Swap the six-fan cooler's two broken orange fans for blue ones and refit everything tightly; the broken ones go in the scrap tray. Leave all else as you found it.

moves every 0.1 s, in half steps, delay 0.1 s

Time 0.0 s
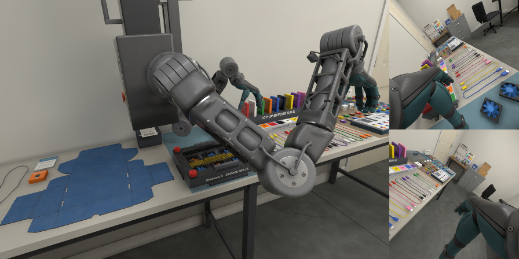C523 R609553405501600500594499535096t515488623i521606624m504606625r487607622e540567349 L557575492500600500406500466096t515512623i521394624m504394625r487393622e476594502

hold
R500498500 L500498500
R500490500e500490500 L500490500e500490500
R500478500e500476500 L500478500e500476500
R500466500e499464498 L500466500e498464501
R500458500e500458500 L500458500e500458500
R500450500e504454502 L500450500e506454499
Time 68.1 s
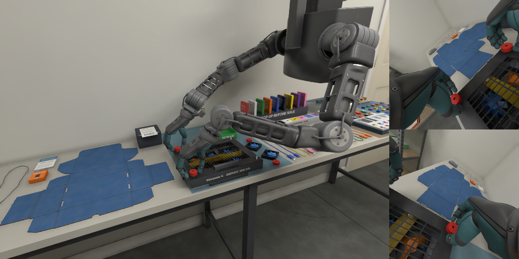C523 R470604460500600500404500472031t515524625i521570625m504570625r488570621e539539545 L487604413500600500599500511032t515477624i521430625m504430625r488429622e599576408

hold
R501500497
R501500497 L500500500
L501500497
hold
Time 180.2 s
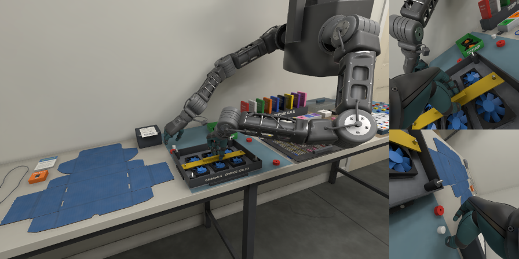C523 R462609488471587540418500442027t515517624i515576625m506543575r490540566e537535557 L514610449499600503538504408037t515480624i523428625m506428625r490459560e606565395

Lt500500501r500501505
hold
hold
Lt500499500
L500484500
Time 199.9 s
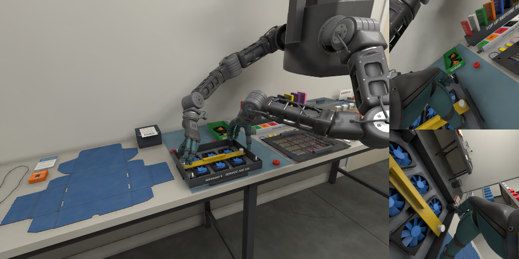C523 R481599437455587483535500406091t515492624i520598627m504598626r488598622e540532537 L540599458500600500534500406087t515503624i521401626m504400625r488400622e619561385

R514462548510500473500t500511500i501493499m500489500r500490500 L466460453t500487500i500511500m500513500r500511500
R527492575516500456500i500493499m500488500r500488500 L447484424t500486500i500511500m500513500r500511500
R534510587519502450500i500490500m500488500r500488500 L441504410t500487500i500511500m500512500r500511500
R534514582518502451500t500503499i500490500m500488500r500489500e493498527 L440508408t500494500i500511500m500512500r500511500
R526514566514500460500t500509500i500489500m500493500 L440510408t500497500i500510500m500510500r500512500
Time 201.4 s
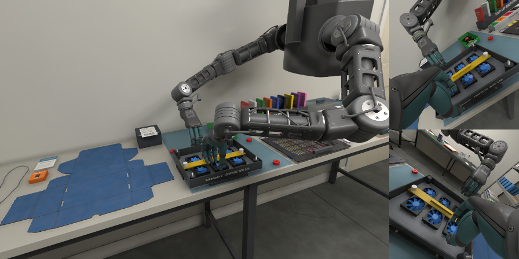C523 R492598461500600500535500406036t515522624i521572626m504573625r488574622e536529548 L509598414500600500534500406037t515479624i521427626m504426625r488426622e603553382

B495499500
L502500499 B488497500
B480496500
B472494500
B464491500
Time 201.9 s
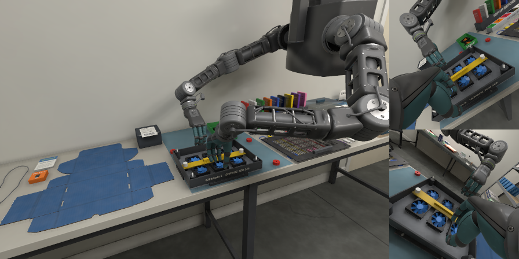C523 R499598464500600500535500406037t515521625i521573626m504573625r488574622e543529551 L517598416500600500534500406038t515479624i521427626m504426625r488426622e611553385

B456490500
B450489500
B445487500
B440486501
B436486501
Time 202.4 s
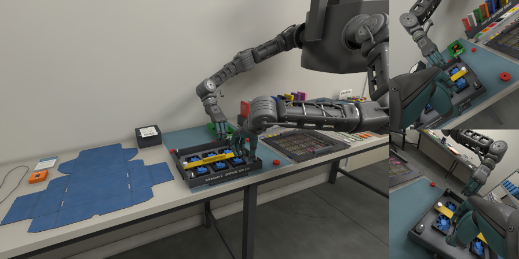C523 R528597475500600500535500406037t515521625i521573626m504573625r488574622e570529561 L546598427500600500534500406038t515479624i521427626m504426625r488426622e637553395

B433485500
B431484500
B429484500
B430485500
B431485500
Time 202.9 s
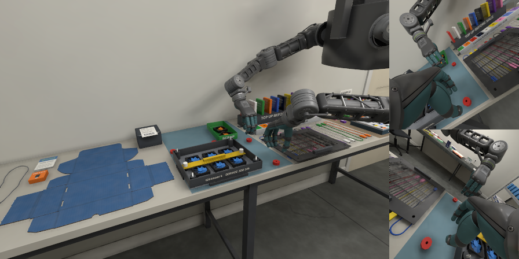C523 R561598486500600500535500406037t515521625i521573626m504573625r488574622e605529573 L579598439500600500534500406038t515479624i521427626m504426625r488426622e673553407

B434485500
B437485500
B441486500
B445488500
B451490500
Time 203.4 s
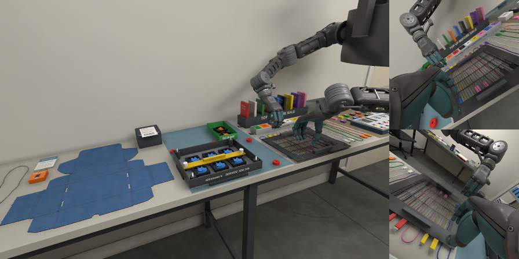C523 R593598498500600500535500406037t515521625i521573626m504573625r488574622e637529585 L611598451500600500534500406038t515479624i521427626m504426625r488426622e704553419

B458491500
B466492500
B473493500
B481495500
B490498500
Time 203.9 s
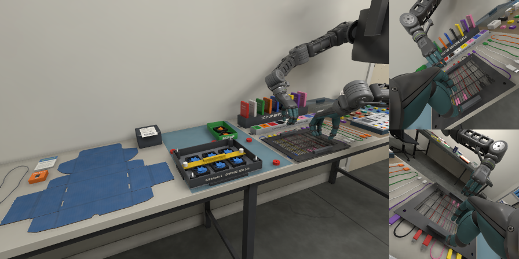C523 R610598505500600500535500406037t515521625i521573626m504573625r488574622e654529591 L628598457500600500534500406038t515479624i521427626m504426625r488426622e721553425

hold
hold
hold
hold
hold
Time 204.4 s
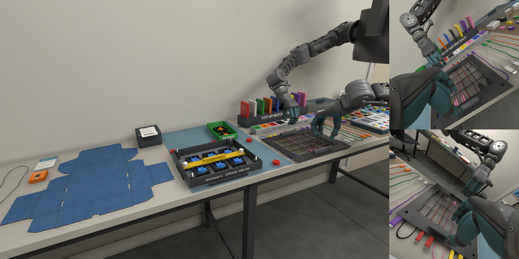C523 R610598504500600500535500406037t515521625i521573626m504573625r488574622e654529591 L628598457500600500534500406038t515479624i521427626m504426625r488426622e722553425

hold
hold
hold
R506518499t500505500i500495500m500495500r500495500 L503534501t500496500i500506500m500504500r500505500
R511536498t500506500 L504566502t500495500m500505500r500506500
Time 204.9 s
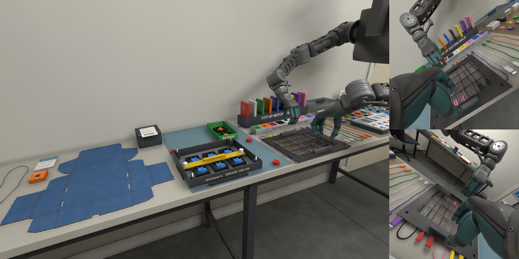C523 R610599504500600500535500406035t515522625i521572626m504572625r488573622e655530591 L628600457500600500534500406036t515479624i521428626m504427625r488427622e722553426

R510552501i500494500m500495500r500494500 L505572504i500505500m500505500r500506500
R503556501i500498500m500499500 L501556502t500500499m500500501
R499548498t500507498i500495499m500498499 L499536498t500496499i500504499m500501500
R501532497t500501500i500499500m500499500 L499520498t500498500i500501500m500502500
R500522500501502502500 Lt500497500i500502499m500502499
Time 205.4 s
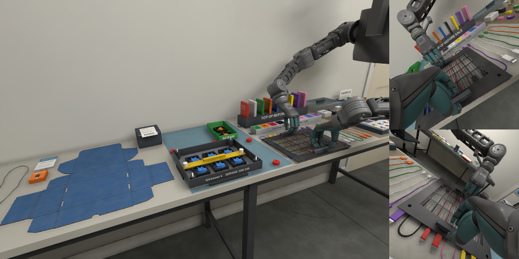C523 R612611504500600500535500406021t515530624i521565625m504567625r488567622e658535586 L629613457500600500534500406025t515473624i521435625m504432625r488433622e722557429

R500516500 Lt500493499i500504499m500503499
R500508500 L500500500t500499500i500500499m500501500
Lt500496499i500501500m500501500
Lt500504501i500496501
hold
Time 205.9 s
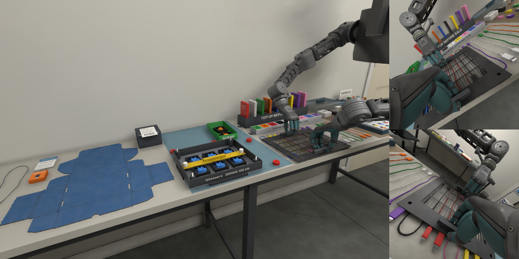C523 R612613504500600500534500406024t515528625i521566625m504567625r488567622e659536585 L628613457500600500534500406019t515469623i521436625m504434625r488433622e722557429

hold
hold
Rt500505500i500495500m500495500r500494500 Lt500495500i500505500m500504500r500506500
Lt500495500
Rt500505500i500494500m500495500r500494500 Lt500495500i500505500m500504500r500506500
Rt500505500i500494500m500495500r500494500 Lt500496500i500505500m500504500r500506500
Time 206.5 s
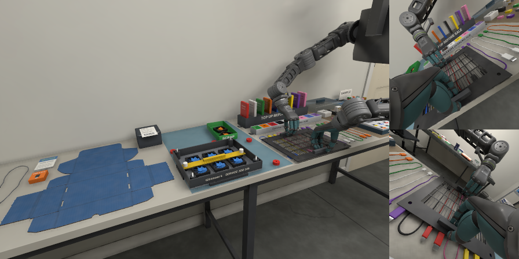C523 R611613504500600500534500406014t515532625i521561626m504562625r488561622e659536585 L628613457500600500534500406015t515468624i521438625m504438625r488439622e722557429

Rt500505500i500494500m500495500r500494500 Lt500496500i500505500m500504500r500506500
Rt500505500m500495500r500494500 Lt500501500i500505500m500504500r500506499
Rt500502499i500497499m500499500r500498499 Li500506500m500504500r500501499
Rt501511496i500493497m500498498r500497498 Li500500499m500504501
Rt502521492i499488495m500495497r500495498 Li500499499m500502500
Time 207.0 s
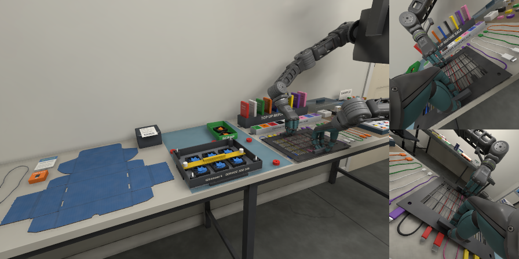C523 R612613504500600500534500406009t515534625i521558626m504558626r488558622e659536585 L628613457500600500534500406010t515468625i521443626m504443625r488443622e722557429

Rt503527489i499484494m500493497r500495498 Lt501489497i499507497m500502498r500502499
Ri499484494 Lt502480494i499513496m500504497
Rm501493497r501495498 Lt502474490i499517494m500507496r500504499
hold
Lr501504498
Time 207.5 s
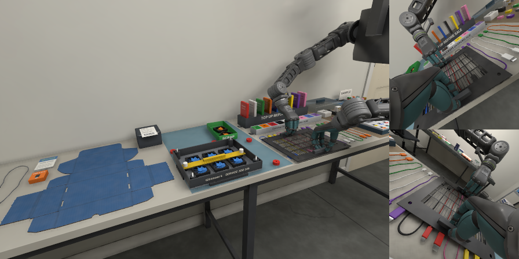C523 R612613504500600500534500406006t515536624i521557626m504558625r488557622e659536585 L628613457500600500534500406007t515465624i522444626m504443625r488443622e722557429

Lm501507497r501505498
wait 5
R498484501 L500484500
R498458501 L500456500
R493430508e474466543 L495428507
R486412520e471458554 L488414519
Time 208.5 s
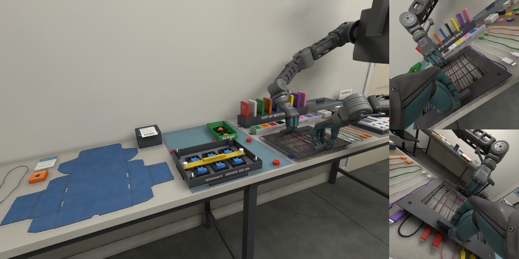C523 R611605504500600500534500406006t515536624i521557626m504558625r488557622e656533590 L628605458500600500534500406007t516465624i522444626m504443625r488444622e722555427

R482418529500498500500e477464548 L484418528
R484438528e484472537 L486440527
R491464517 L493466516i498517493r500504498
R497484506 L497486506
hold
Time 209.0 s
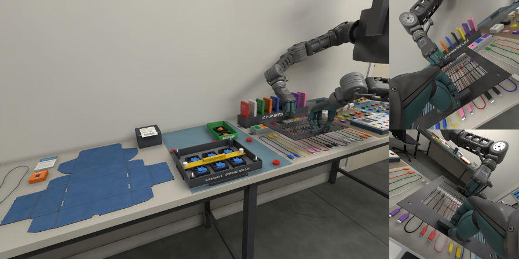C523 R608592510500600500535500406006t515536624i521557626m504558625r488557622e652527598 L626592463500600500534500406007t516465624i522444626m504444625r487444621e718553427

L500500500500498500500
hold
hold
B502501500
B508502500
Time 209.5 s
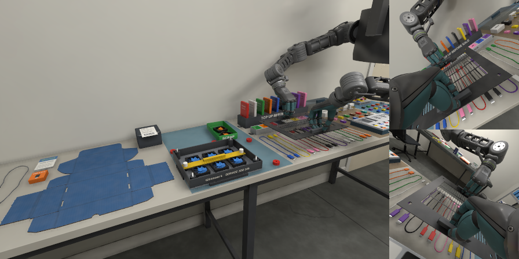C523 R608592510500600500535500406006t515536624i521557626m504558625r488557622e652527598 L626592463500600500535500406007t515466624i522445626m504444625r487444621e718553427

B517503500
Lm500505498 B527506500
R493496500 L495496499 B536509500
L497496495500500500500 B543510500
B550511500
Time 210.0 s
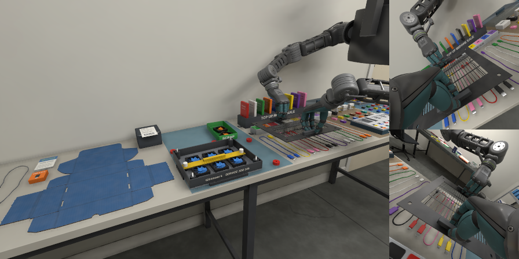C523 R594592504500600500535500406006t515536624i521557626m504558625r488557622e637527593 L611592458500600500535500406007t515466624i522445626m504443625r487444621e704553421

B556512500
B561514500
B565515500
B568515500
Li498518492r501503499 B569515500
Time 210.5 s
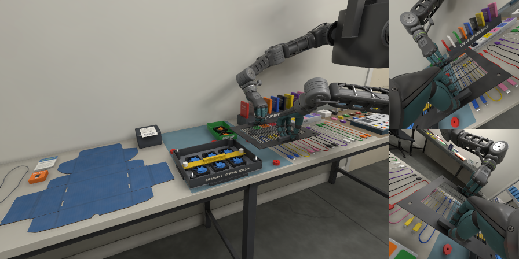C523 R562592493500600500535500406006t515536624i521557626m504558625r488557622e606527581 L579592446500600500535500406007t515466624i522444626m504443625r487444621e672553410

B569516500
B568516500
B565515500
B562514500
B557512500
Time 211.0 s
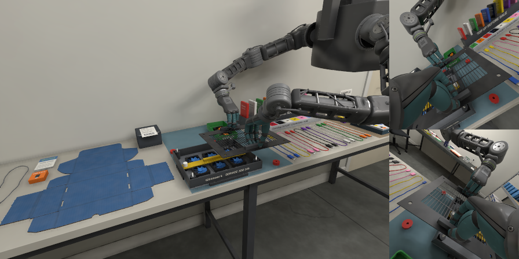C523 R527592480500600500535500406006t515536624i521557626m504558625r488557622e571527568 L545592434500600500535500406007t514465624i518444626m504443625r488443621e638553397

B552511500
B545511500
B537509500
B529506500
B520504500
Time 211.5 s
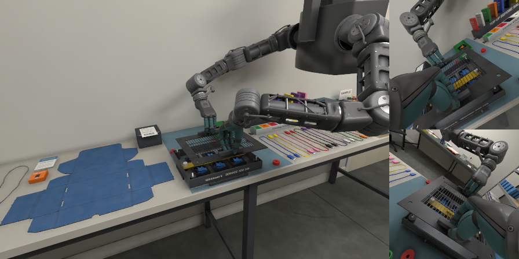C523 R505591472500600500535500406006t515536624i521557626m504558625r488557622e549527560 L523592425500600500535500406007t514465624i518444626m504443625r488443621e616553389

B511503500
hold
hold
hold
hold
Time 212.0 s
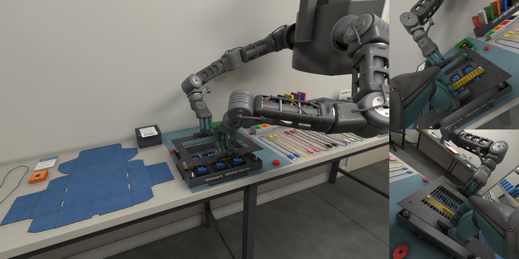C523 R503592471500600500535500406006t515536624i521557626m504558625r488557622e547527559 L520592425500600500535500406007t514465624i518444626m504443625r488443621e613553388

hold
hold
hold
R501514502 L500514500500500500500t505476491i501519492m500505498r500503499
R500528500 L498528501
